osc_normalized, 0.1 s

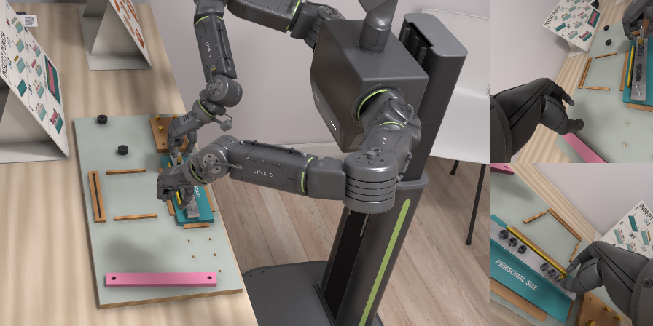R 463 -66 85, 0 0 -100, 100 -1 0, 7, tips 13 24 105, 13 52 105, 6 37 60, -8 34 53, -18 34 48. L 536 199 173, 1 0 -100, -76 64 -1, 18, tips 12 -18 104, 13 -60 106, 6 -37 62, -9 -34 55, -18 -33 50. Base. Camera 827 1305 1208, -29 -73 -62, -96 26 14

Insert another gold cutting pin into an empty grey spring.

[-0.024, -0.087, 0.068, 0.000, 0.000, 0.000, 0.72, 0.000, 0.000, 0.000, 0.000, 0.000, 0.000, 0.000, 0.001, 0.008, 0.000, 0.000, 0.000, 0.000, 0.000, 0.000, 0.000, 0.000, 0.000, 0.000, 0.000, 0.000, 0.55, 0.000, 0.000, 0.000, 0.000, 0.000, 0.000, 0.000, 0.000, 0.000, 0.000, 0.000, 0.000, 0.000, 0.000, 0.000, 0.000, 0.000, 0.000]
